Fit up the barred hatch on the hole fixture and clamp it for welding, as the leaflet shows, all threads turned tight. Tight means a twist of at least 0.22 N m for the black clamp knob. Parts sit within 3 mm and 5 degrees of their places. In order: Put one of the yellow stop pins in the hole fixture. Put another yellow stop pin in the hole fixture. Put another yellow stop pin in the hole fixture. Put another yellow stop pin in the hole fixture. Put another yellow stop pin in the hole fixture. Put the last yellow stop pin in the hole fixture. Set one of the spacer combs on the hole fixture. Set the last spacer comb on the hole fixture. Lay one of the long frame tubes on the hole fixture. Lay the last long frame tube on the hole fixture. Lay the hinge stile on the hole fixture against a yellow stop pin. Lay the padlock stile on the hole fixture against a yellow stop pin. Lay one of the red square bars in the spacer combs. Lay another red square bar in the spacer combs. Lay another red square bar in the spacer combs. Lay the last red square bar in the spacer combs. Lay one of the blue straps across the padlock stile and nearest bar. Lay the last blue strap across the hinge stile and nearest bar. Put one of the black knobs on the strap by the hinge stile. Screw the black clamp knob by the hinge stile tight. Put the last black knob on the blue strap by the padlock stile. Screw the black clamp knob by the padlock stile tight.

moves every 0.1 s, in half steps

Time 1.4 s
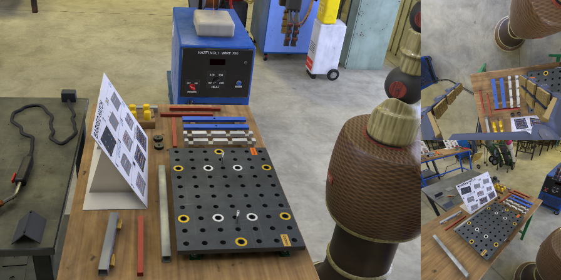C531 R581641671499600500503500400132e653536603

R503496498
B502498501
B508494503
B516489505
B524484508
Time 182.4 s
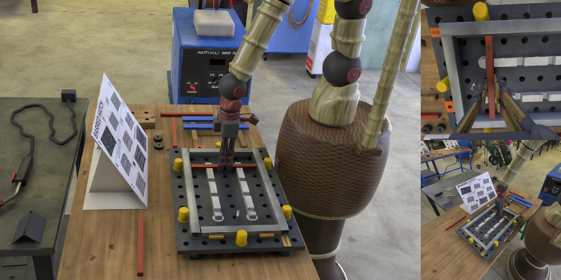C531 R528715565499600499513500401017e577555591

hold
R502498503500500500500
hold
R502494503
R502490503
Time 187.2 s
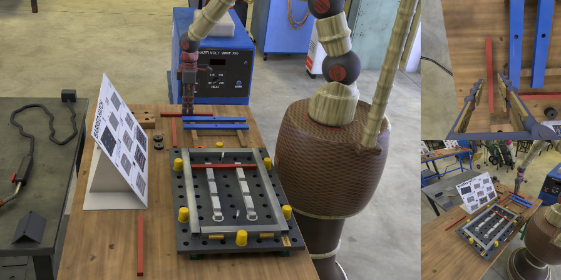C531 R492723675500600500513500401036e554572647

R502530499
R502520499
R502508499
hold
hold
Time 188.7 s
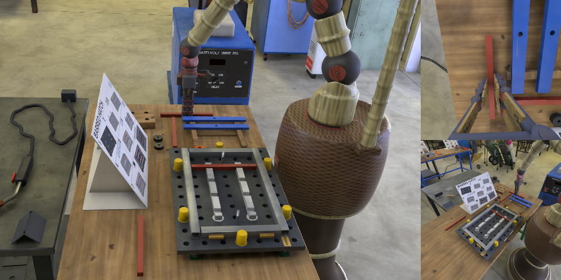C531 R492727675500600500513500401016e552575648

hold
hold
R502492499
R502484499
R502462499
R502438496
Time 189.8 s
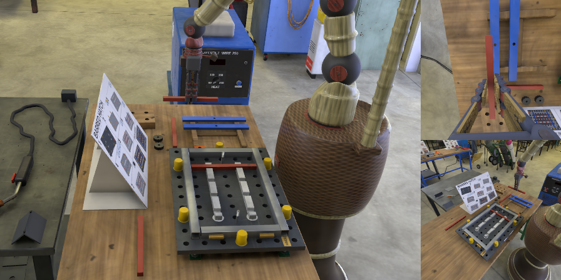C531 R495702662499600501513501401016e565559637

R527462403499500498500
R529478399
R529486399
R531492398
R532496396
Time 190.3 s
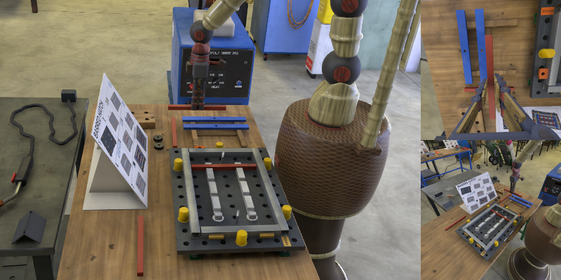C531 R503698634500600501513501401016e573552624

R532496396
R531496398
R529496399
R529496399499500498500
R531496398
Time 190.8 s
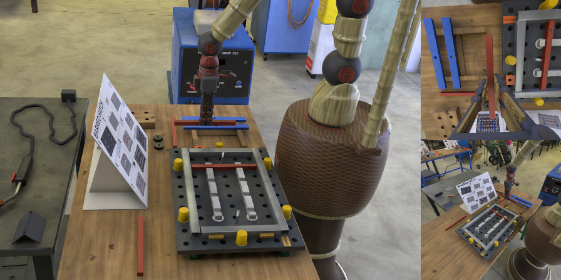C531 R511698606500600501513501401016e579549612

R529496399
R530496400
R530496400
R529496399
R529496399
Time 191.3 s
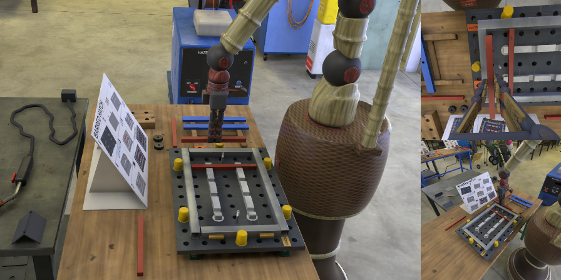C531 R519698578500600501513501401016e583548601

R529496399
R530496400
R528496402
R528496402498500501500
R526498406
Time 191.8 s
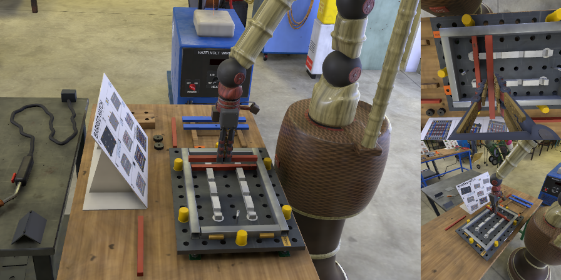C531 R526698550499600501513501401016e584550590

R527502410
R525508414
R524512419
R518520436
R513526456
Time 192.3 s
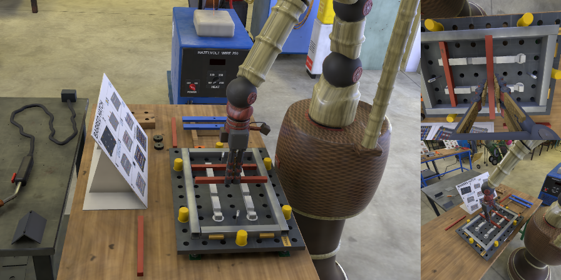C531 R532703529500600501513501401016e583554578

R508520480
R504510495
hold
hold
hold
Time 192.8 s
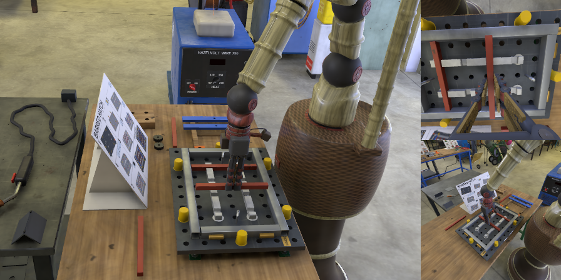C531 R533706528500600500513500401016e582556575

hold
hold
R501494504
R500494507
hold
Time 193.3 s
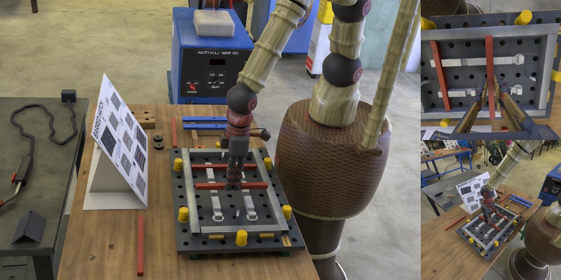C531 R533706528500600500513500401016e582556575

R502494503
hold
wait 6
R502496503
R502500503
R502508503498500501500
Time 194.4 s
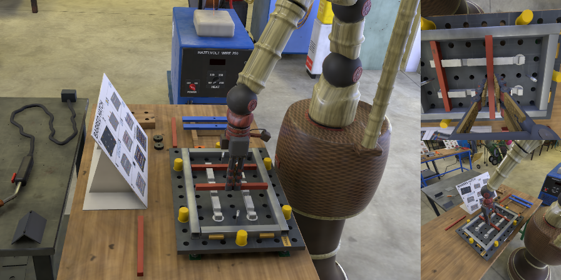C531 R533707528500600500513500401016e582556575

R501512502
R501518502498500501500
R501518502
R502518503
R501514502
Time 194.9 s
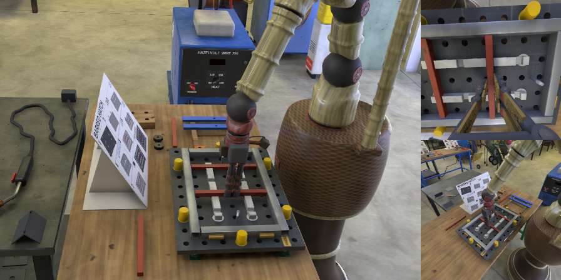C531 R532713528499600499513499401016e579559573

R504508502
R504502502
hold
hold
R501498502500500500510
R501498502500500500508
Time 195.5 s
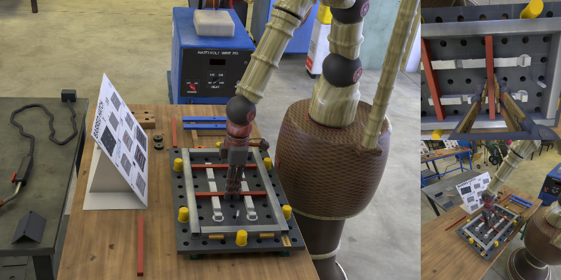C531 R533715528500600499513499401016e578560572

hold
hold
hold
hold
R502494503
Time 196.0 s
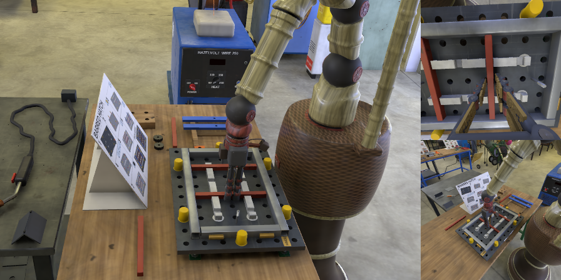C531 R533715528500600499513499401024e578561572

R502490503
R501480502
R500468500500502500500
R491462494500510500500
R474466484500520500500
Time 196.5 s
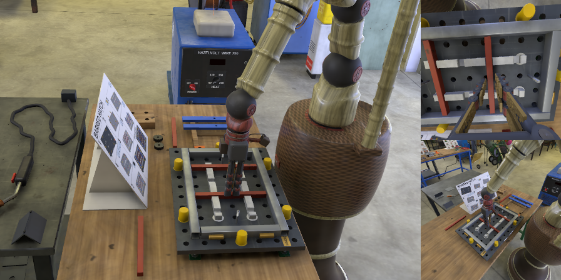C531 R532709527499600499510499400024e580558574

R460476474500528500512
R454484469500532500500
R451488466500536500500
R451488466500536500500
R453492467500536500500
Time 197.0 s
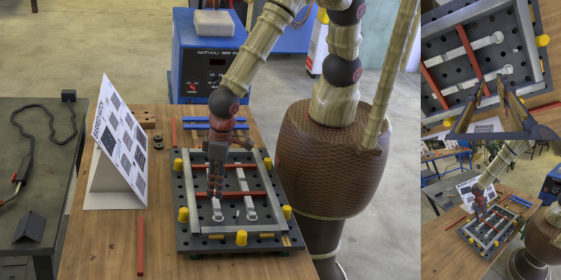C531 R519706518500600500479500402035e574562570

R451492466498538501500
R451494466498538501500
R450494467500536503500
R450496467500536503500
R451496466498536501500
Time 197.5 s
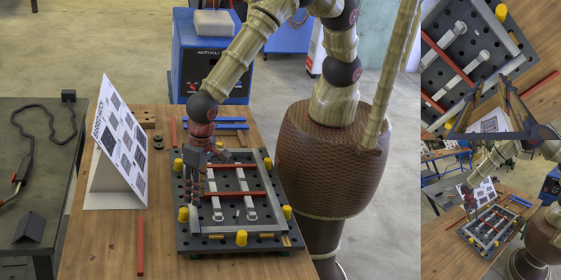C531 R505705508500600500446500416036e566569564

R451496466500536500500
R451496466500536500500
R451498466498536501500
R453498467500536503500
R453500467500536503500
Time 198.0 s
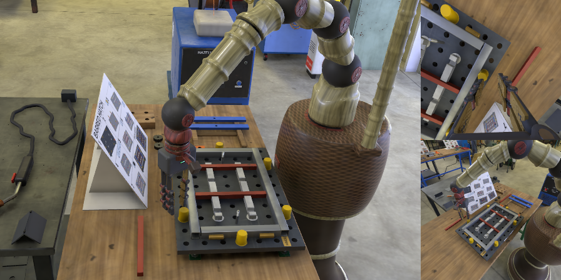C531 R491705498501600500421501439036e558578558

R451500466498536501500
R450506467498536501500
R450508467500536503500
R453516467501536502500
R454522466498536501500
